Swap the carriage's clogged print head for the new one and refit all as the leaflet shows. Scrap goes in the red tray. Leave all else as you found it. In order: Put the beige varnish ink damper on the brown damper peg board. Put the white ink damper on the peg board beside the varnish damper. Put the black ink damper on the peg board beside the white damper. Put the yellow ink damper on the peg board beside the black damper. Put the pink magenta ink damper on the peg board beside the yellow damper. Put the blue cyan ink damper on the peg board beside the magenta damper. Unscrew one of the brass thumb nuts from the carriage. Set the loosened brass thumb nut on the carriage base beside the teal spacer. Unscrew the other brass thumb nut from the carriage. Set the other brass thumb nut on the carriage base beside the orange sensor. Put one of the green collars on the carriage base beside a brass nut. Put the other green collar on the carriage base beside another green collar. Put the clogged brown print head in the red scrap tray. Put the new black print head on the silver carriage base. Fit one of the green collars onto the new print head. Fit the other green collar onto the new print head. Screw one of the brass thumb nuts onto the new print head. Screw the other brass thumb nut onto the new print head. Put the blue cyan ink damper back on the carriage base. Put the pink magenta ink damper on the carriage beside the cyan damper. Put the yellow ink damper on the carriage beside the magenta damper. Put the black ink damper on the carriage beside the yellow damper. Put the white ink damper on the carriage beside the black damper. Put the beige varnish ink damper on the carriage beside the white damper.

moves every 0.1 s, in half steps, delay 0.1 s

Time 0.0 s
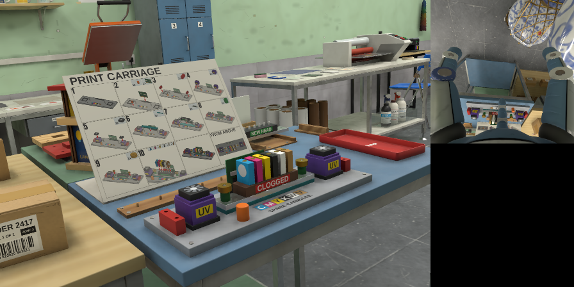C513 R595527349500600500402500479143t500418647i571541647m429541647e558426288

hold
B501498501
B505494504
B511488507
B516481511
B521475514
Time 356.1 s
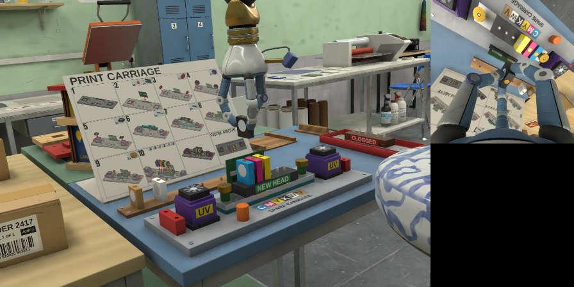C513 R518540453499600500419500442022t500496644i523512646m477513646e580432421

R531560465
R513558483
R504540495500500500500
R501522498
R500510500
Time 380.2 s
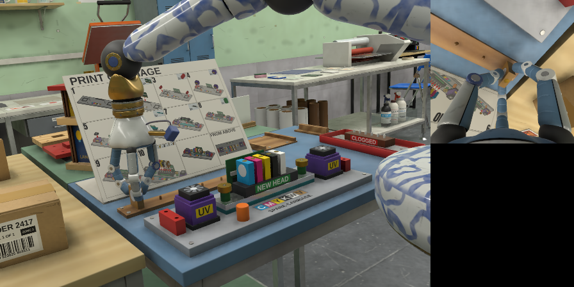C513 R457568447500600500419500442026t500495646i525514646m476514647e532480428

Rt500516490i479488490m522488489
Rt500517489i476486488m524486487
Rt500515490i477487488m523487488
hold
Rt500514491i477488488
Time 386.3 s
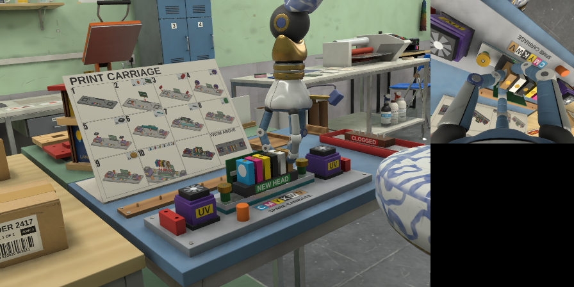C513 R533558452494600497418493443021t500498644i523514644m478513645e580433427

R498498499
hold
hold
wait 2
R500500500
R500498500
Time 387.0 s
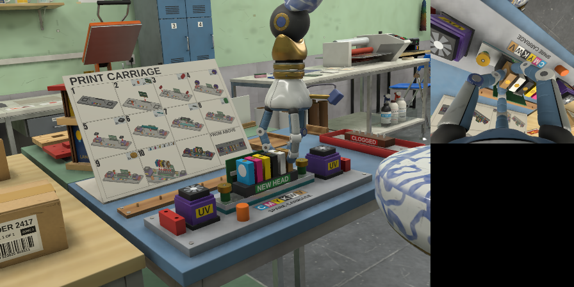C513 R532558452494600497418493443021t500498645i524513645m478512645e581433427

hold
hold
hold
R500498500
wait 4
Rt500508495i488494495m512494495
Rt500500499i499500500m501500500
Rt500499500i501500500m499500500
R500498500t500499500i501500500m499500500
Rt500498500i501501500m499501500
R500496500t500498500i502501500m498501500
R500482500t500486501i507505500m493505500
R501462498t500475501i511508500m488508500
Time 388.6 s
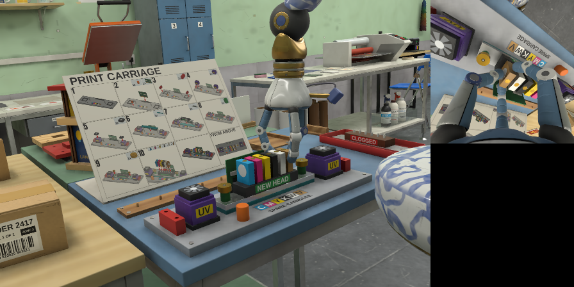C513 R532557452494600497418493443028t500494645i527514646m475513646e581433426

R506436496t500476501
R515420493t500491500i501501500m499501500
R539422483t500494500i502501500m498501500
R560436471t500491500i506504500m494504500
R568452466t500485500i512507500m488507500
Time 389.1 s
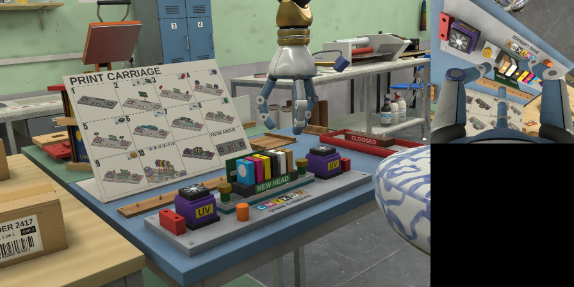C513 R538539449493600497418493443060t500468646i536521646m465520646e596426412

R566468467t500484500i515508500m486508500
R549482478t500489500i509505500m491505500
R531490486i503502500m497502500
R515496493i499499500m501500500
R508498497499498497500i497498500m503499500
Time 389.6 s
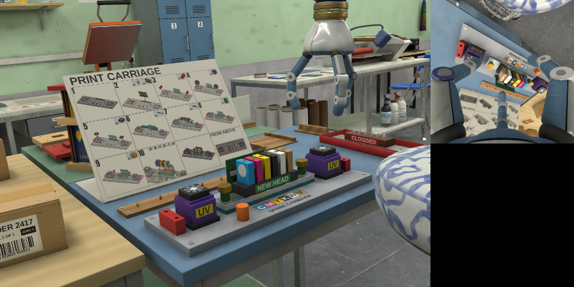C513 R551533443493600497418493443093t500450646i549529647m451528647e607425401

Ri496498500m504498500
Ri496498500m504498500
Ri497498500
hold
hold
